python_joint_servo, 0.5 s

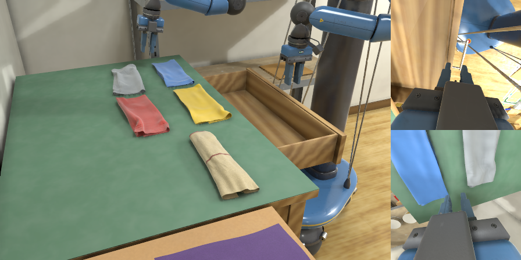R joints 4 21 88 0 -98 -91, 600 -254 876, 19 -2 -98, 98 -6 19, 25. L joints -39 -36 135 -1 -97 -52, 190 132 824, 3 0 -100, -100 2 -3, 26. Torso joints 687. Base. Camera 919 1103 1312, -31 -81 -50, -93 36 -2
right.servo_j([0.073, 0.373, 1.531, -0.001, -1.711, -1.581])
right.gripper.move(0.025)
left.servo_j([-0.687, -0.637, 2.355, -0.024, -1.697, -0.911])
left.gripper.move(0.026)
torso.move(0.687)
base.move(0.000, 0.000, 0.000)

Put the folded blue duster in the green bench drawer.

right.servo_j([0.065, 0.336, 1.584, 0.006, -1.783, -1.590])
right.gripper.move(0.031)
left.servo_j([-0.661, -0.338, 2.251, -0.055, -1.858, -0.960])
left.gripper.move(0.031)
